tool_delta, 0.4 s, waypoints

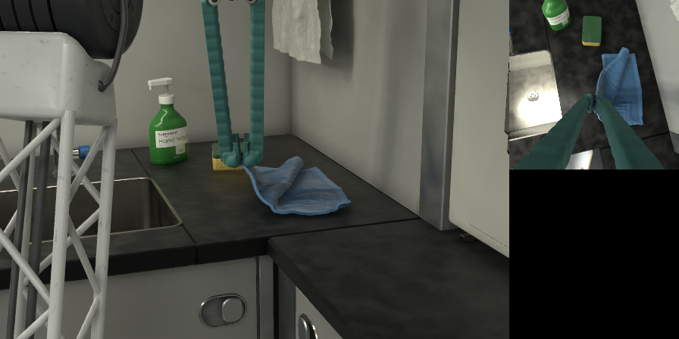R -26 348 1332, 3 98 18, 100 -3 -2, 2. Camera 1527, 0 28 96, 100 2 0

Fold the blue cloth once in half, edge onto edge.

R485567478499509528498
